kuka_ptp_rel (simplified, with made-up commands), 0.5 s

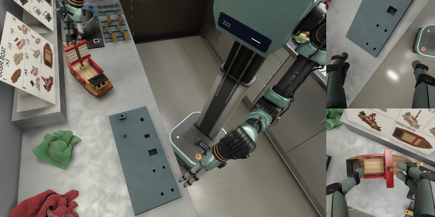R joints 24 59 75 56 -85 77, 543 -618 300, 34 -5 -94, -1 -100 5, 66, tips 0 -42 145, 12 41 146, -12 41 147. L joints 20 3 100 16 -104 10, 557 202 211, 25 -21 -94, -97 -11 -23, 126, tips 0 75 145, 12 -74 147, -12 -74 147. Torso joints 906. Base. Camera 838 241 926, -43 -36 -83, -72 69 8

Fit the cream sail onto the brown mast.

R: PTP_REL {A1 1.79, A2 -5.06, A3 12.56, A4 -5.09, A5 -8.82, A6 10.34}
R: GRIP(68.0)
L: PTP_REL {A1 -0.05, A2 -0.18, A3 0.14, A4 -0.22, A5 -0.08, A6 -0.03}
